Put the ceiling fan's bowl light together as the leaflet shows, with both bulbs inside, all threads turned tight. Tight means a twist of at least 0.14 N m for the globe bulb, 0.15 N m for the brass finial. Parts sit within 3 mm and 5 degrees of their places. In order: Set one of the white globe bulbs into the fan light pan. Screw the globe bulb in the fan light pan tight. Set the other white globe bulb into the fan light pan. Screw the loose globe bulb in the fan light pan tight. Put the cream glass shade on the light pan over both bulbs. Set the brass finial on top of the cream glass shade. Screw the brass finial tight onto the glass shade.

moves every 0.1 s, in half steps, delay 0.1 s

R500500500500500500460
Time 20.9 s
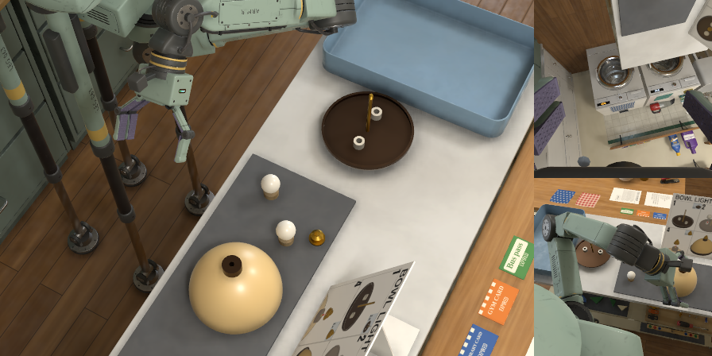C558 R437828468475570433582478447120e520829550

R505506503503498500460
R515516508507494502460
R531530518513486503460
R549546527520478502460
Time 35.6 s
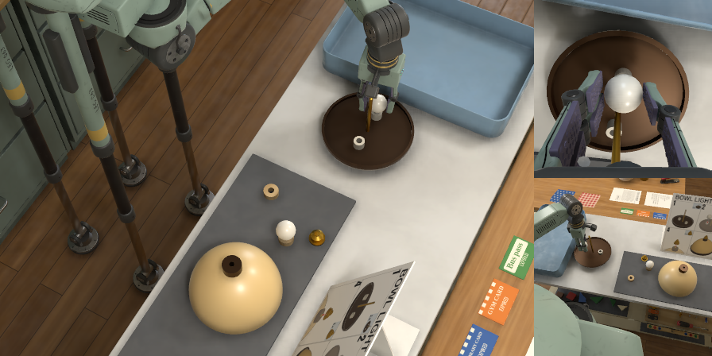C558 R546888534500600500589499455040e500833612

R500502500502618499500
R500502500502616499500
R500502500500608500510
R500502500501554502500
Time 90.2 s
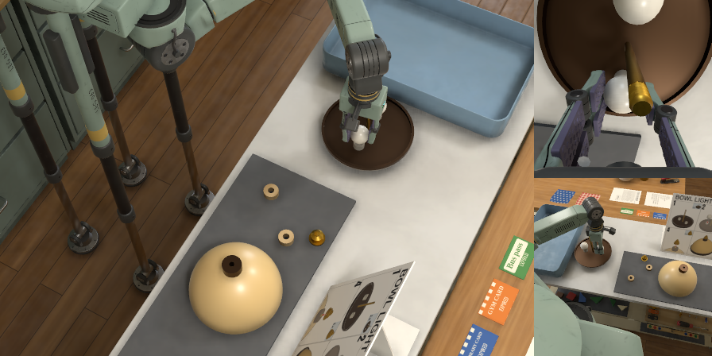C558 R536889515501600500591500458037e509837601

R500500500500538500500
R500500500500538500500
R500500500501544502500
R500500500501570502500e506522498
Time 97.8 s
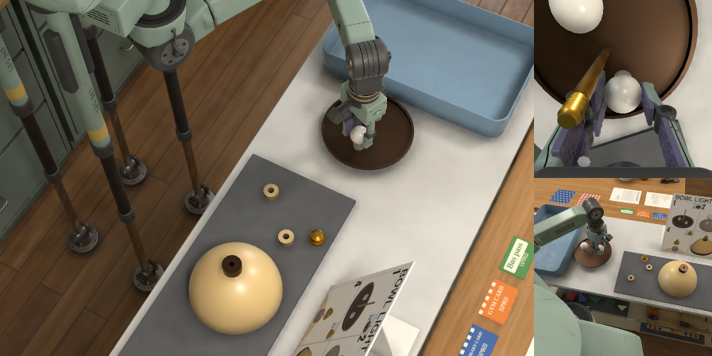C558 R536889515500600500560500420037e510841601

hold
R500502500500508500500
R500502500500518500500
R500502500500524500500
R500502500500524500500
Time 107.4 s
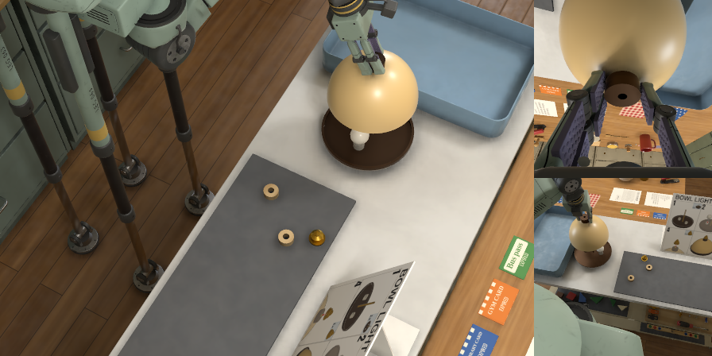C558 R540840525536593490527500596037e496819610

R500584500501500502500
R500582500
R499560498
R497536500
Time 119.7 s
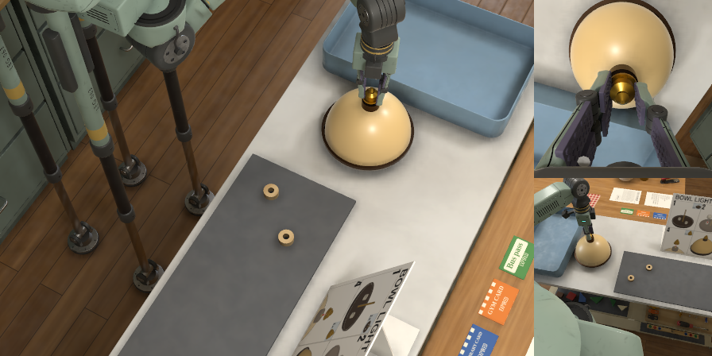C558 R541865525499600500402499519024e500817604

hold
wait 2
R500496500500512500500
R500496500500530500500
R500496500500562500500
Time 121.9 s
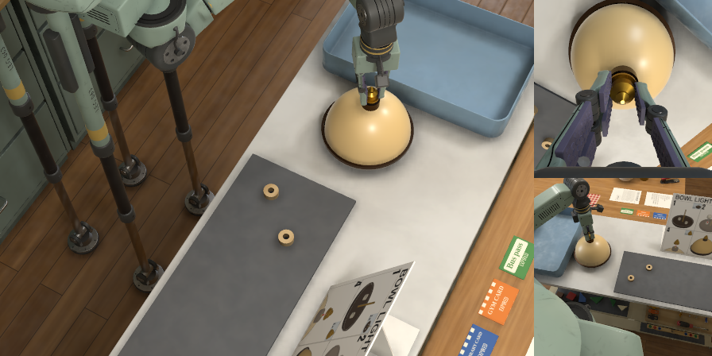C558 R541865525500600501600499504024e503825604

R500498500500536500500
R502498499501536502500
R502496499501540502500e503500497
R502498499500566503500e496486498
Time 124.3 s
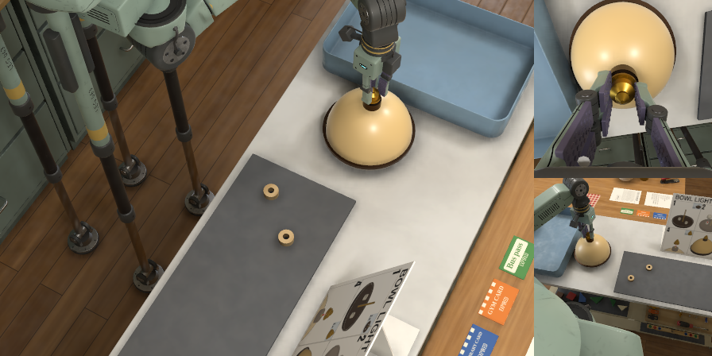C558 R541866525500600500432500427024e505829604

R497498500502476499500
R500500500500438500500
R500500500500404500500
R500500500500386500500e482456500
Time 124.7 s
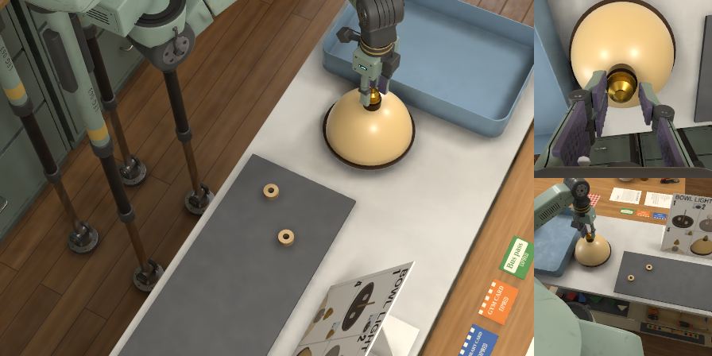C558 R541865525500600500444501417034e504827604

R500500500500384500500
R501500502500382500500
R500500500500384500500e490478501
R500498500499384498500e493488501
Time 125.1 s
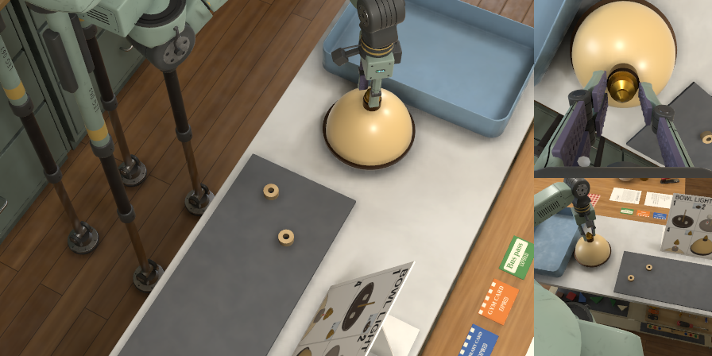C558 R541865525500600501523501403034e501819604

R501500502499384498500e498500501
R501500502500384500500e498498501
R500500500500384500500e503502500
R500500500500382500500e500498500
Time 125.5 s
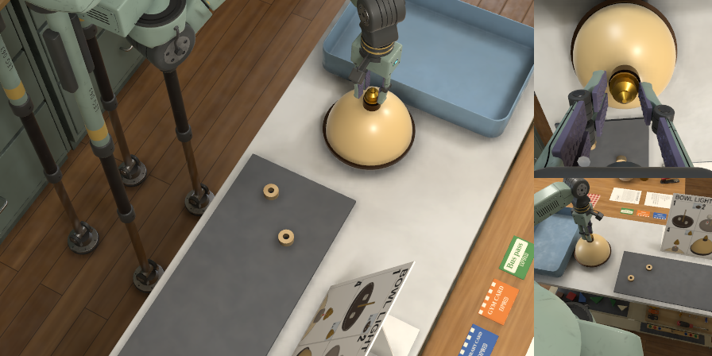C558 R541865525500600500587500451034e500817604

R500500500502386499500e500502500
R501500502502384499500e497496500
R500500500499384498500e498500501
R500500500499384498500e497498503
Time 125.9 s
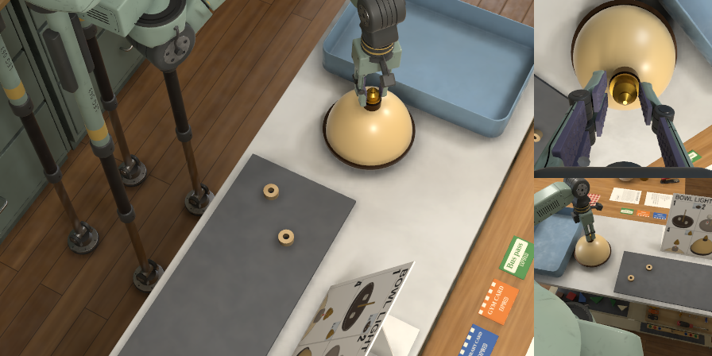C558 R541865525500600501595500532034e500817604

R500500500500386500500e501502502
R500500500500384500500e500498500
R500500500500384500500e500502500
R498500501502386499500e497498500
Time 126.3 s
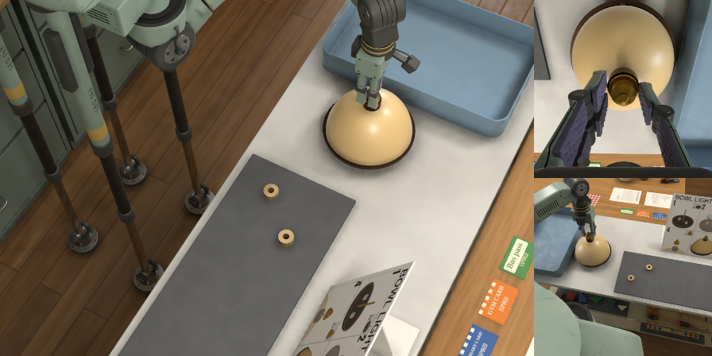C558 R541865525500600500539500592034e500817604

R500498500502382499500e500500500
R500498500500382500500e498496501
R499500498499384498500e501502502
R500502500500384500500e498500501
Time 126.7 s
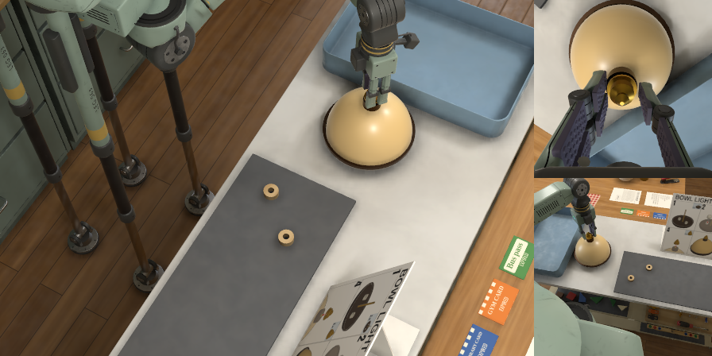C558 R541865525500600501458499591034e500816604

R499500498500386500500e504508499
R500500500500386500500e499498498
R500500500500390500500
R500500500500428500500
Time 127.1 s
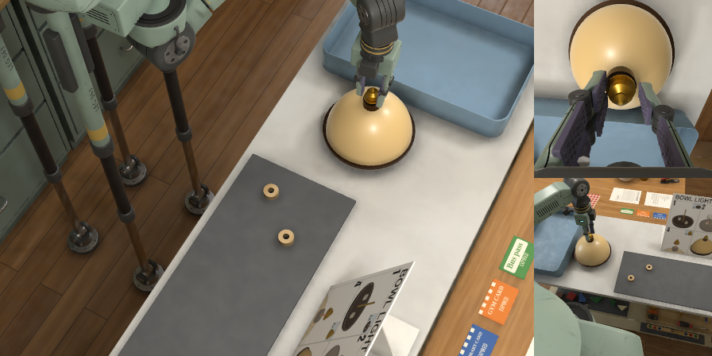C558 R541865525500600500405500531034e500817604

hold
R500500500500496500500
hold
R500500500500502500482
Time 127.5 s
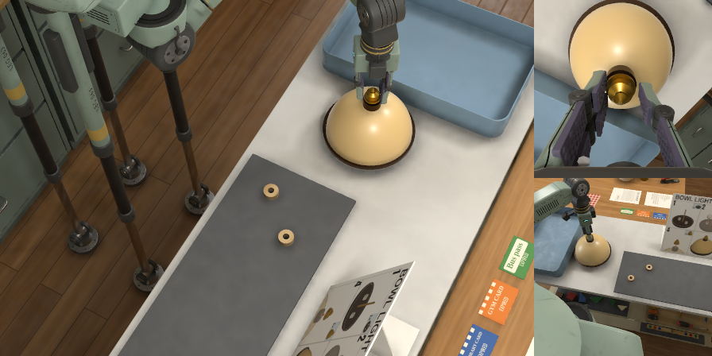C558 R541865525500600500400500499034e498813603

R500500500500512500500
R500500500500528500500
R498500501500562500500
R497500500500596500500e519540505
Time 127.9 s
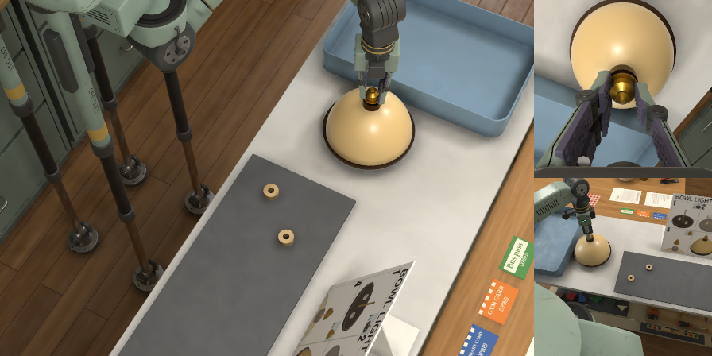C558 R541865525500600500401500513024e499814604

R497500500501614502500
R497500500501616502500
R497500500500616500490
R497500500498618501500e507518502
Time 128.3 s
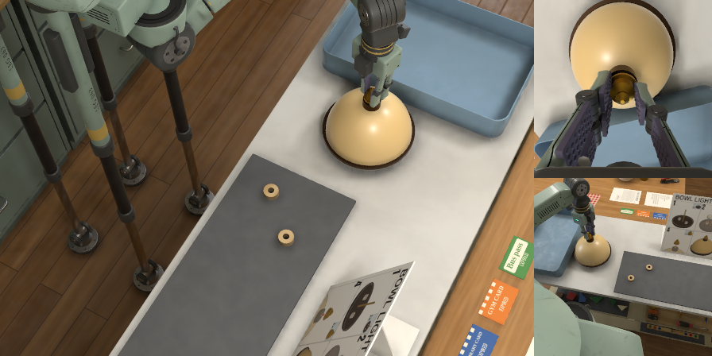C558 R541865525500600501439499579024e502822604

R497500500500616503500
R497500500500618503500e500502500
R497500500500618503500e498500501
R497500500500618500500e501504502
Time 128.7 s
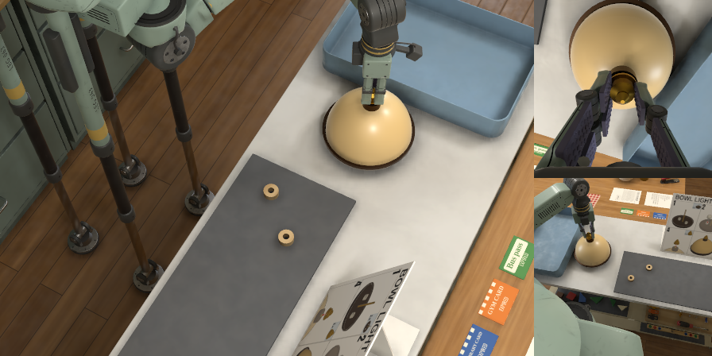C558 R541865525500600501517499599024e504825604

R497500500500616500500e498498501
R497500500500612503500
R497500500500586503500
R497500500501560502500e500498500
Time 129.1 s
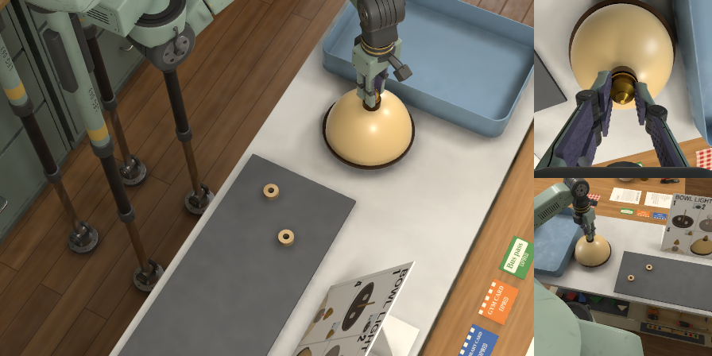C558 R541865525501600500582499557024e504826604

R497500500501544502500e491480502
R497500500500540503500
R497500500500538503500
R497500500501544502500
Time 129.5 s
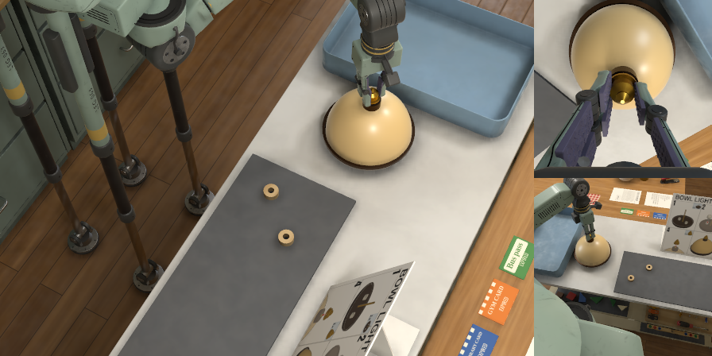C558 R541865525500600501596499529024e503825604

R497500500500570503500e496492501
R497500500500598503500
R497500500500612503500e498498501
R497500500501616502500e500498500
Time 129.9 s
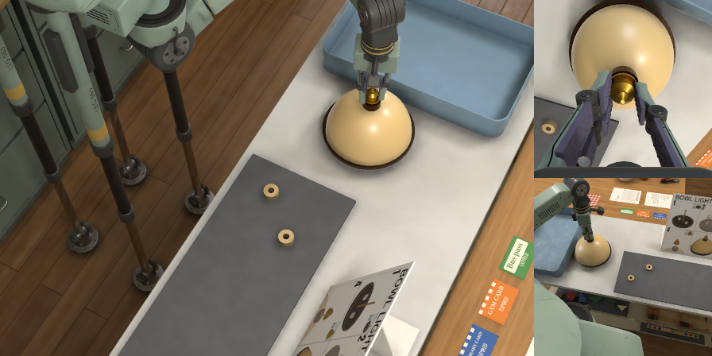C558 R541865525501600501599499484024e504825604

R497500500501616502500e502502499
R497500500501616502500e500500500
R497500500500616503500e504506499
R497500500501614502500e500498500
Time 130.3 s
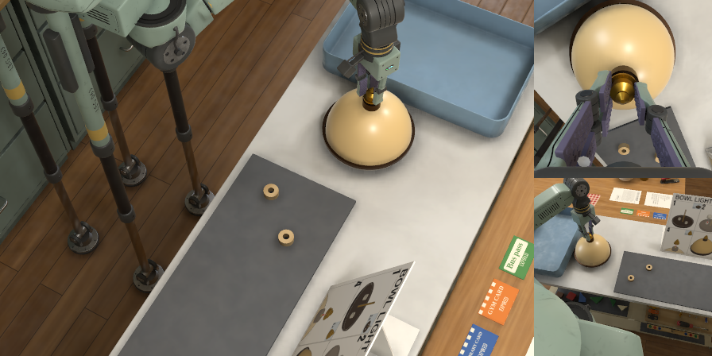C558 R541865525501600500546500411024e503825604

R497500500501616502500e503502497
R497500500501612502500e500498497
R497500500501586502500e497490497
R497500500501556502500
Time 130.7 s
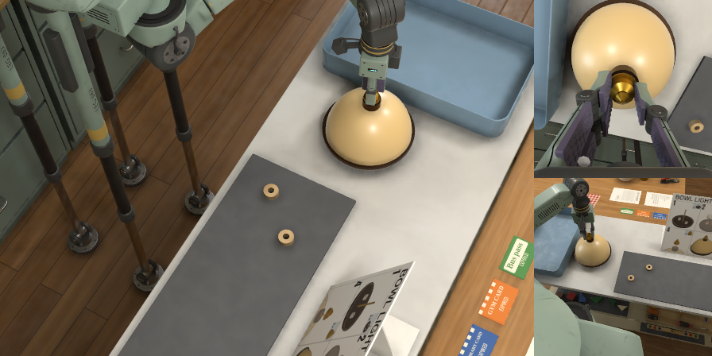C558 R541865525500600500469500405024e504826604

R497500500503542500500
R497500500503538500500
R497500500500538500500
R497500500500536500500
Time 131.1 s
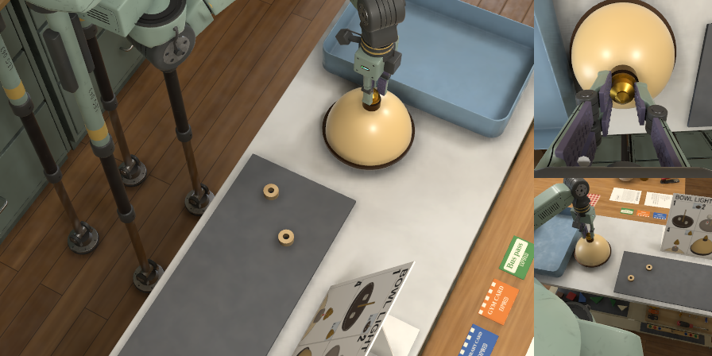C558 R541865525500600500442500419024e504826604

R497500500501528502500
R497500500501518502510
R497500500500506500500
R499500498500496500500
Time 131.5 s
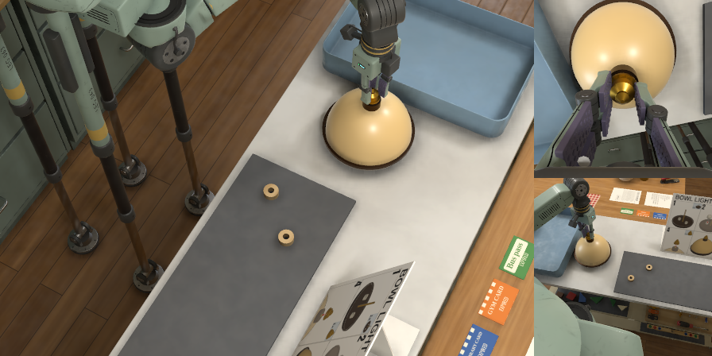C558 R541865525500600500428500431026e505828604

R500500500500490500500
R500500500500490500500
R500500500500490500500
R500500500500484500500
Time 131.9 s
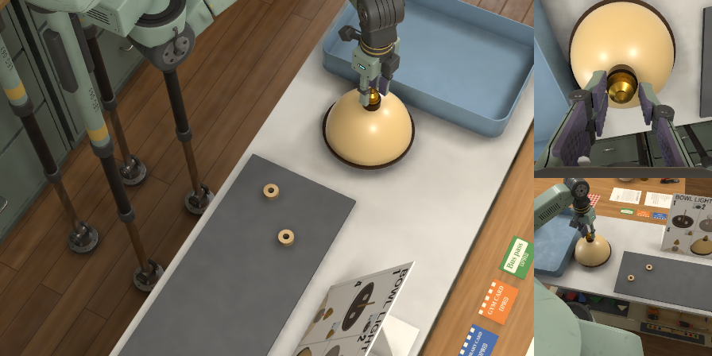C558 R541865525500600500432500426034e505828604

R500500500500448500500e490476501
R500500500500408500500
R501500502502388499500
R501500502500382500500
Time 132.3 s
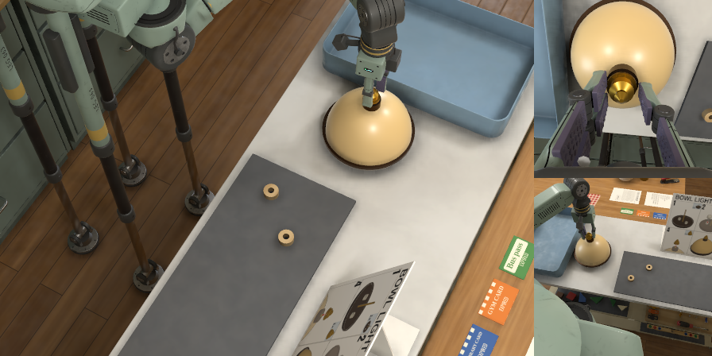C558 R541866525500600500471500404034e503824604

R502500499500382500500
R500498500499386498500e492480499
R500500500499384498500e493486501
R501500502499386498500e501502502
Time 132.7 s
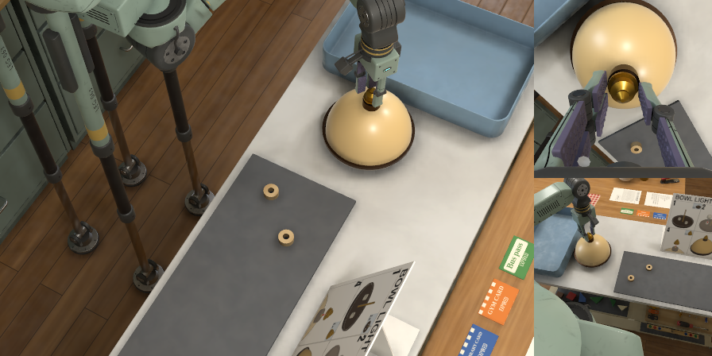C558 R541865525500600501552500415034e500817604

R501500502500384500500e499498498
R500500500500388500500e503506500
R500500500500416500500e503506500
R500500500500444500500
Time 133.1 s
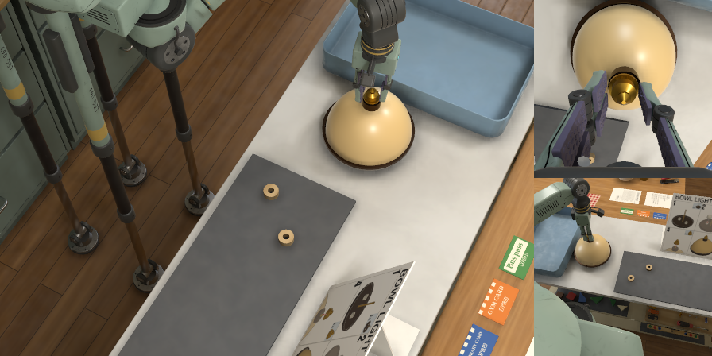C558 R541866525500600501596500470034e500817604

R500500500500458500500
R500500500500462500500
R500500500500462500500e501502502
R500500500500458500500e507516502
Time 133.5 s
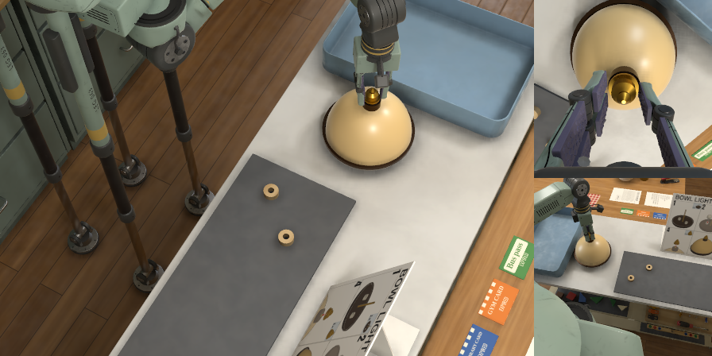C558 R541866525500600501600500509034e499816604

R500500500500432500500
R500500500502402499500e500500500
R498498501502388499500e498496501
R500500500499386498500e501506502
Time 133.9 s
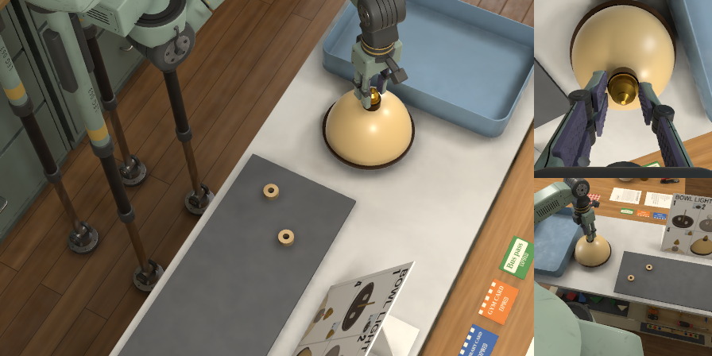C558 R541865525500600501580500560034e500816604

R501500502499384498500e498502501
R500500500500382500500e503508500
R500500500500384500500e502498499
R499500498500384500500e503502500
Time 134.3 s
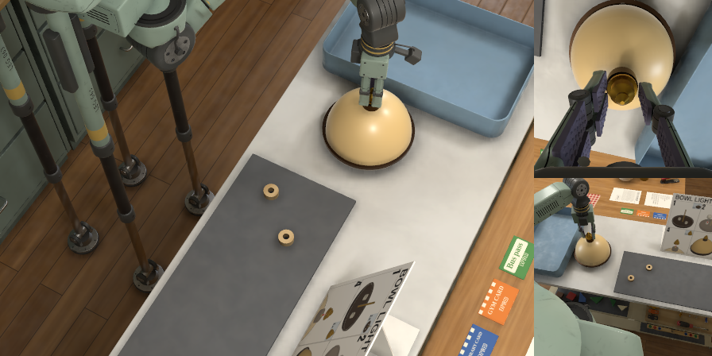C558 R541865525500600500508500600034e500817604

R498500501500386500500e500496500
R500502500500384500500e502502499
R500500500502382499500e499498498
R499500498500384500500e502502499
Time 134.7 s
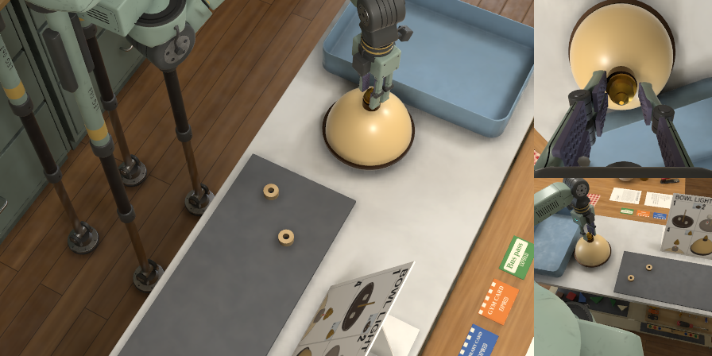C558 R541866525500600500440500580034e500817604

R499500498500384500500
R500500500500392500500e487474497
R500500500502430499500
R500500500500474500500
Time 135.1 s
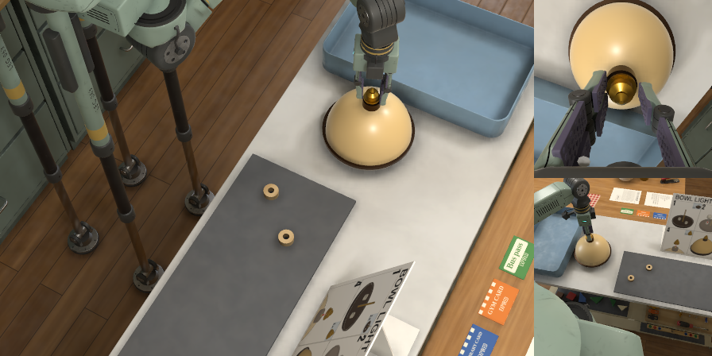C558 R541866525500600501400500504034e498814604

hold
hold
R500500500500512500482
R500500500500528500500
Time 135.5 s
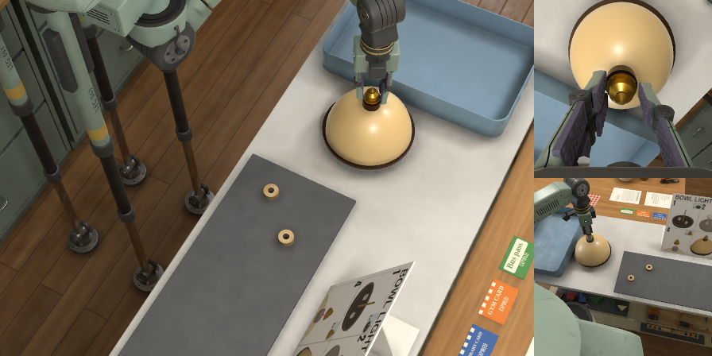C558 R541866525500600501400500500034e498813603

R500500500500564500500
R500500500500594500500
R497500500500614500500
R497500500500616500500
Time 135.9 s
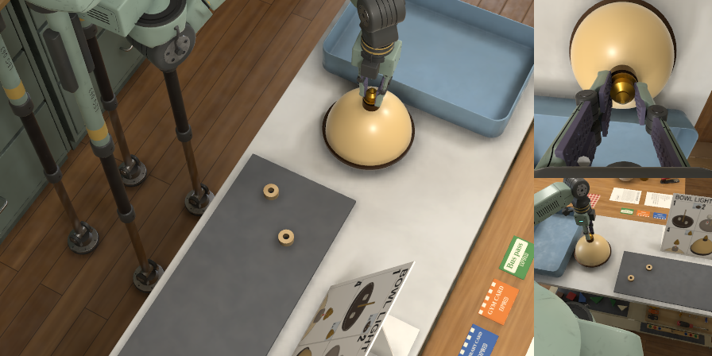C558 R541866525500600501412500548024e500817604

R497500500500616503500e521548500
R497500500500616503500e517538499
R497500500501616502500e506510498
R497500500501616502490e502500499
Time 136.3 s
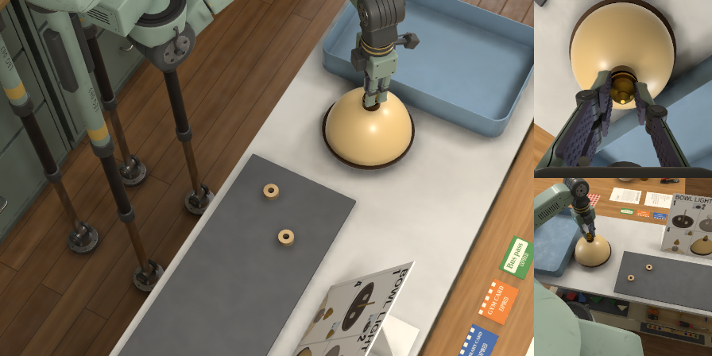C558 R541866525500600500477500597024e504826604

R497500500501616502500e497494500
R497500500501616502500
R498500501501616502500e499494498
R498500501501610502500
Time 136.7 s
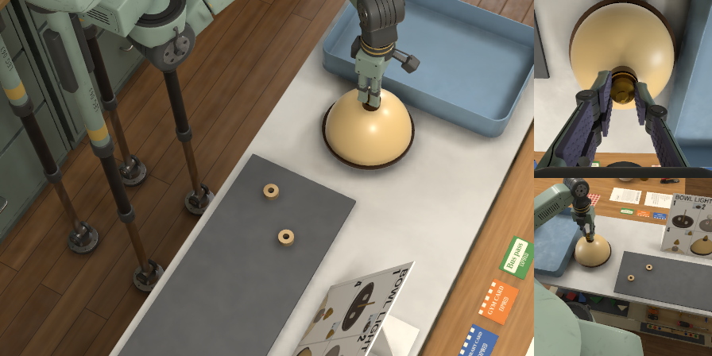C558 R541866525501600500556500583024e504826604

R498500501501584502500
R498500501501558502500e505508496
R498500501501542502500e496488498
R498500501501538502500e492478499
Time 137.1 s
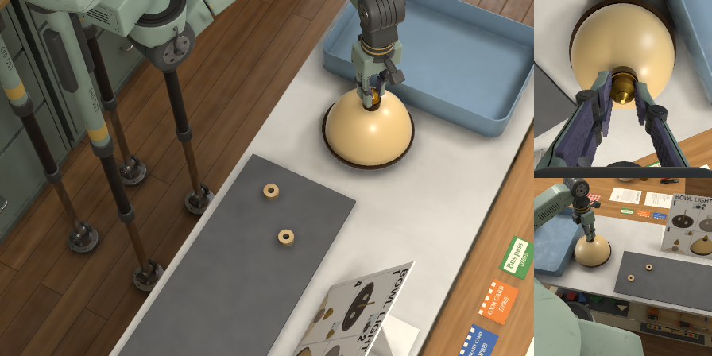C558 R541866525500600500591500541024e504827604

R498500501501538502500
R498500501500544500500
R498500501500570500500e504510499
R500500500501598502500e502498499
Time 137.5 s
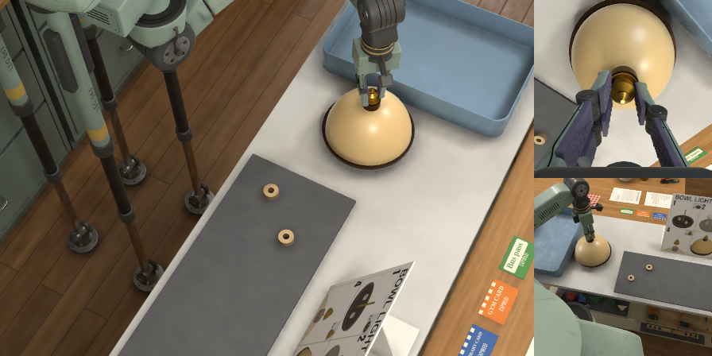C558 R541866525500600500599500511024e503825604

R500500500501612502500
R500500500500610500500e497494500
R500500500500584500500e494488499
R500500500500556500500
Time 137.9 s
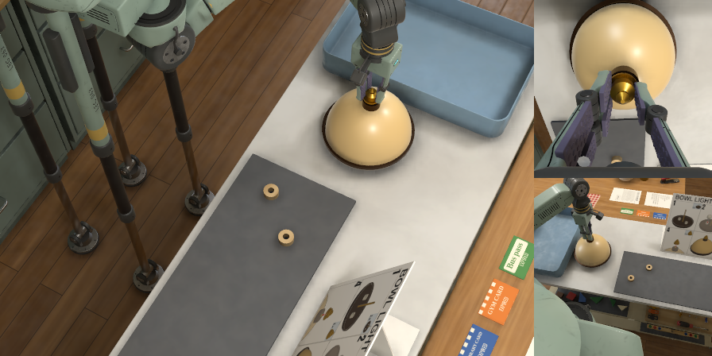C558 R541866525500600500580500440024e504826604

R500500500500542500500
R500500500500538500500
R500500500500538500500
R500500500500542500500e497490500
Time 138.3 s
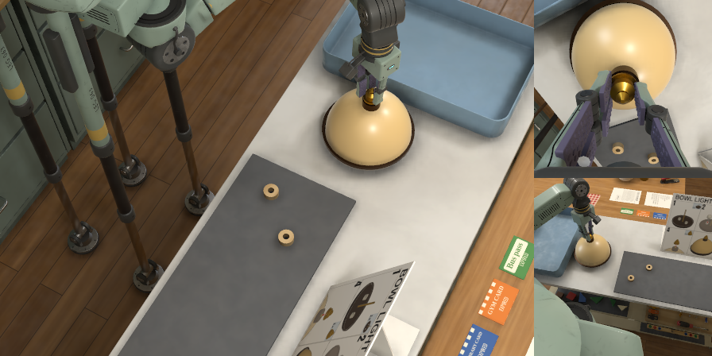C558 R541866525500600500557500418024e504827604

R500500500500568500500e496486501
R500500500500596500500e494486499
R500500500500612500500e499496498
R500500500500610500500
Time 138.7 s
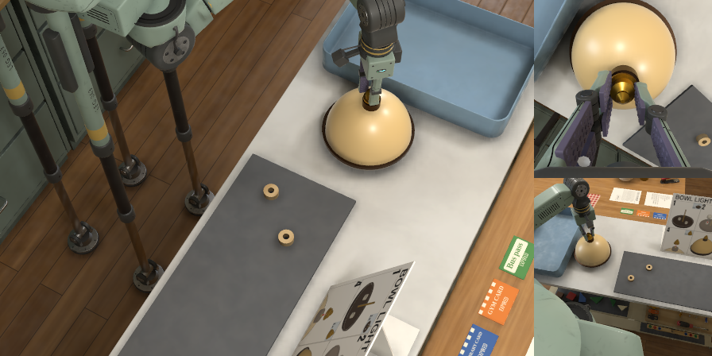C558 R541866525500600500506500400024e503825604

R499500498500584500500e502502499
R499500498500556500500e494484499
R499500498500540500500
R499500498500536500500
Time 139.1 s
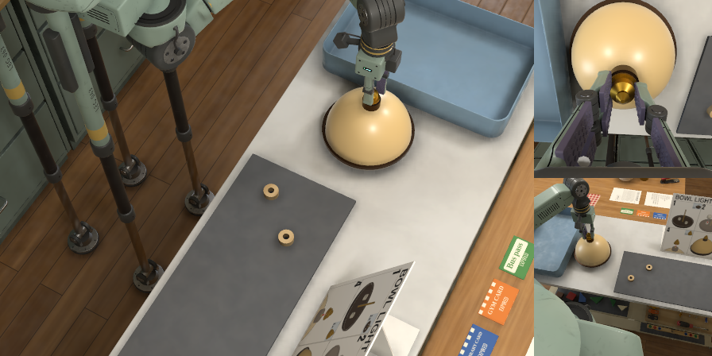C558 R541866525500600500453500412024e503825604

R499500498500538500500
R499500498500536500500
R499500498500530500500
R499500498500518500510
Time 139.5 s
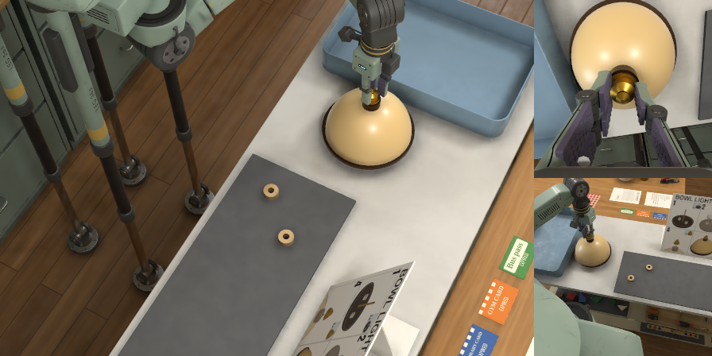C558 R541866525500600500432500427024e504827604

R499500498500498500500
R500500500500474500500
R501500502500438500500e490474501
R501500502500404500500
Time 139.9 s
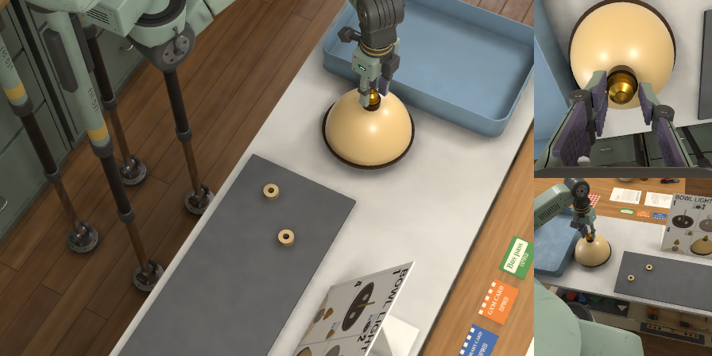C558 R541866524500600500434500425034e504827604

R500500500500388500500
R500500500500384500500
R500500500500384500500
R502500499500386500500e492482499
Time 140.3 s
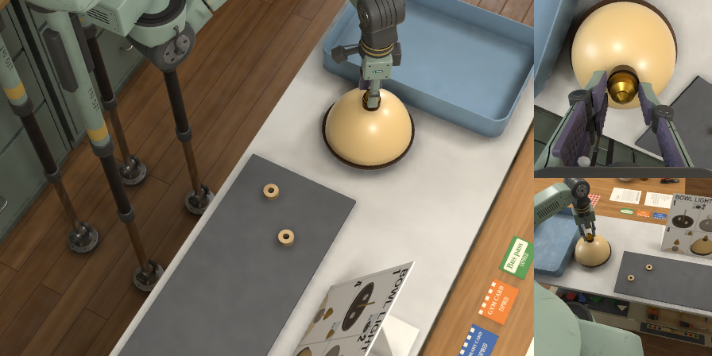C558 R541866525500600501513501401034e501819604

R500500500500384500500e500502500
R501500502499386498500e501506502
R501500502500386497500e501506502
R500498500502386499500e500500500
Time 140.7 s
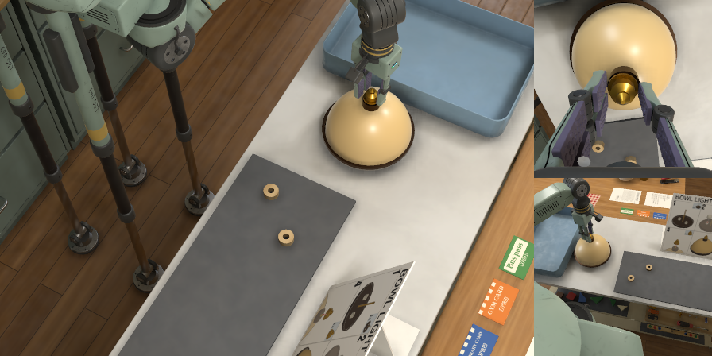C558 R541866525500600500583500444034e500817604

R499500498500386500500e502502499
R500500500500382500500e498498501
R500500500500386500500e500502503
R501500502500384500500e498498501
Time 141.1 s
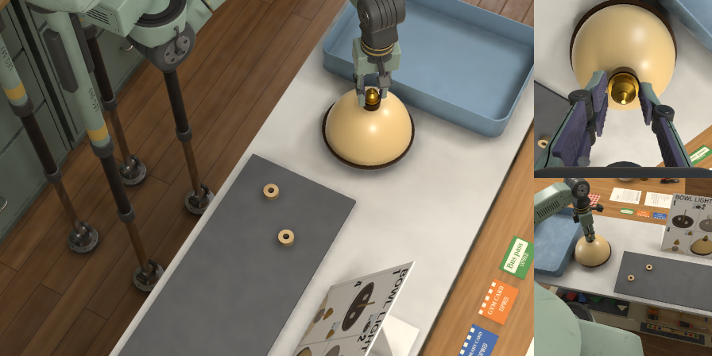C558 R541866525500600501597500523034e500817604

R500500500499384498500e500502503
R500500500500390497500e498500501
R498500501500416500500
R500500500500442500500
